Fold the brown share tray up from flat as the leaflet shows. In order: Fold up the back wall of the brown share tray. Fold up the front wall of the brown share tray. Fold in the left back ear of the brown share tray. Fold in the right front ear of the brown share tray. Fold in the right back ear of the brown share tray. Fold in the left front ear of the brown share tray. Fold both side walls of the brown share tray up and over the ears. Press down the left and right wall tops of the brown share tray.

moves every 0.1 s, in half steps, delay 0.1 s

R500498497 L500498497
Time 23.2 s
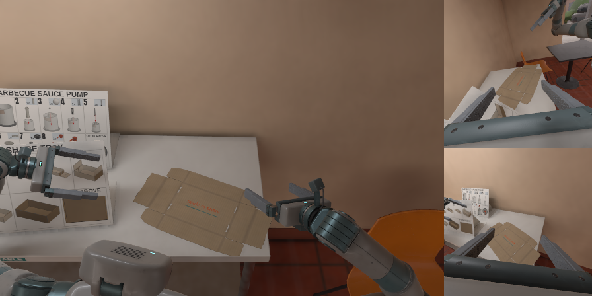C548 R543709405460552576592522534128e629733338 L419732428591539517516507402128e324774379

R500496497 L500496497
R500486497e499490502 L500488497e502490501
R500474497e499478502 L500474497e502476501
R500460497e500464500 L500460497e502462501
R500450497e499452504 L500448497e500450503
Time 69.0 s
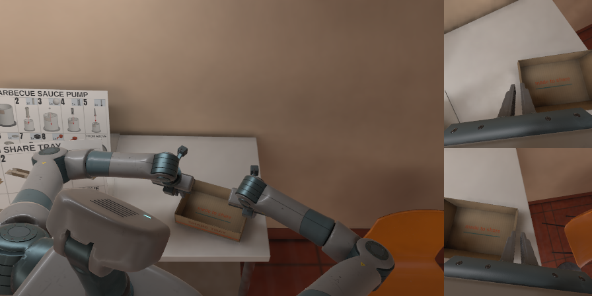C548 R538774427510594534596500471013e600715355 L478774445511594533596499471013e387723428

R500436493499500502530 L496436495499500502529e504466518
R501394481501498508500 L489394484496502495500e486444522
R502376464501498516526 L477376471492502487527
R502392457502496524500 L473390465488504479500
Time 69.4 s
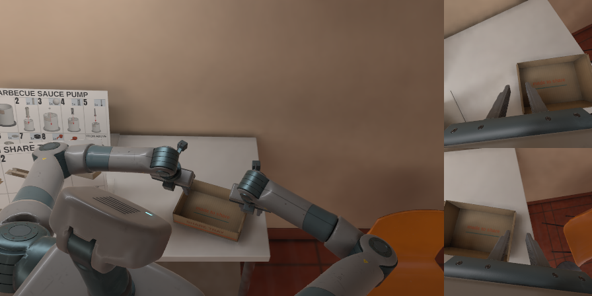C548 R538767427508594533596502471043e602711355 L478767445511594532596498471042e387718430

R502418464501496526500 L478418469485504476500
R503454480500496520500 L487454483489504482500
R502480491 L495480494
hold
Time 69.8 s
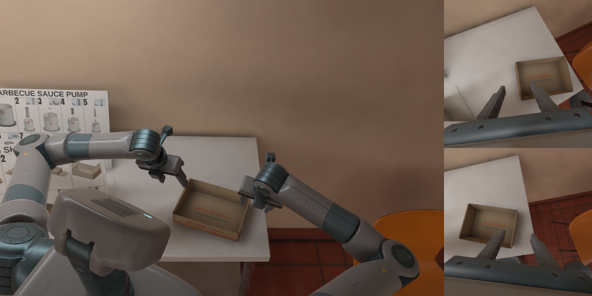C548 R539751421496594535595514474070e609705348 L474751440523594526594485470069e377712430

hold
hold
R498496496502500501500
hold
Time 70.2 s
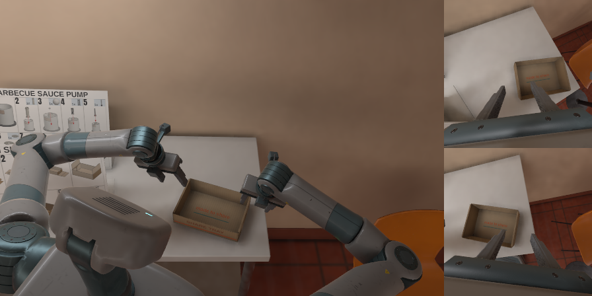C548 R539751421494594534595516474070e609705348 L474751440525594524594483469069e376712429

R500498497
hold
hold
hold
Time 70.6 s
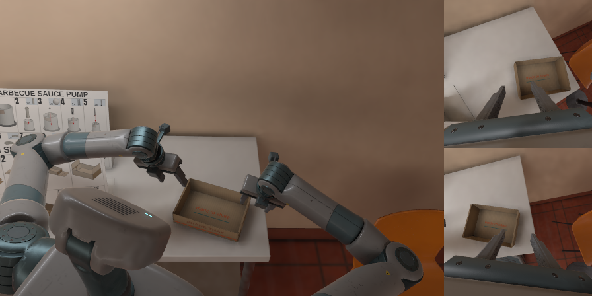C548 R539751420493594535595517474070e610705347 L474751440525594524594483469069e376712429

hold
hold
hold
hold
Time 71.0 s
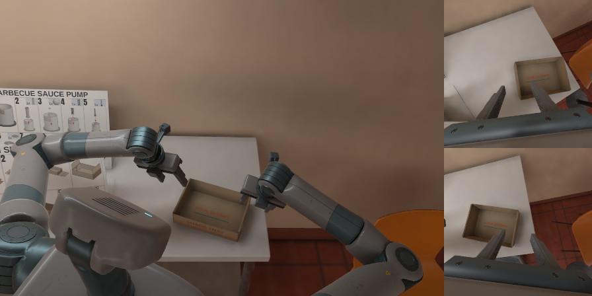C548 R539751420493594535595517474070e610705347 L474751440525594524594483469069e376712429

hold
hold
hold
hold
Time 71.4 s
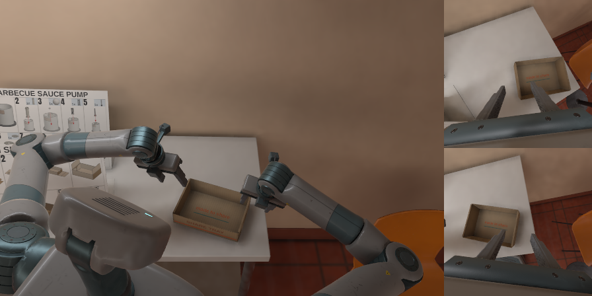C548 R539751420493594535595517474070e610705347 L474751440525594524594483469069e376712429

done
